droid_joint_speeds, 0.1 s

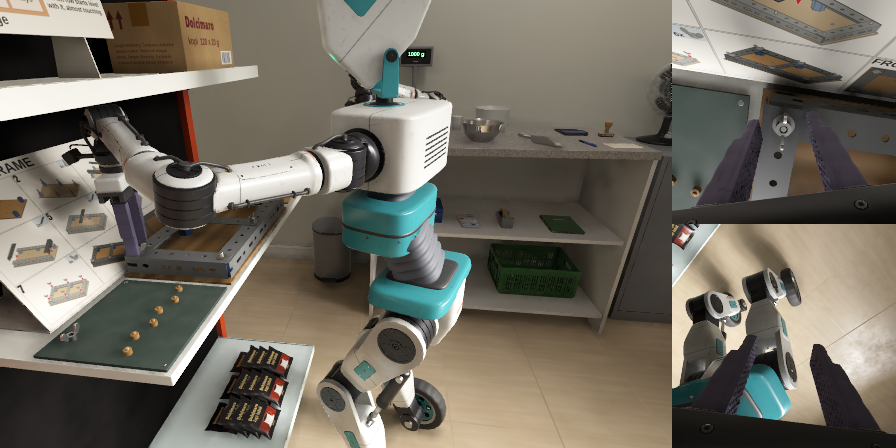R joints 101 81 -74 131 -53 110 -91, 231 -294 107, -26 14 -96, -49 -87 0, 56. L joints 93 74 -78 91 91 -105 57, 435 466 63, 0 0 -100, 63 -77 0, 47. Torso joints 316. Base. Camera -322 892 435, 47 -79 -40, -86 -51 -1

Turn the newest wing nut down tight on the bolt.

[0.00, 0.00, 0.00, 0.00, 0.00, 0.00, 0.00, 0.56, -0.08, 0.00, 0.10, 0.01, -0.02, -0.02, 2.04, 0.63, 0.000, 0.000, 0.000, 0.00]
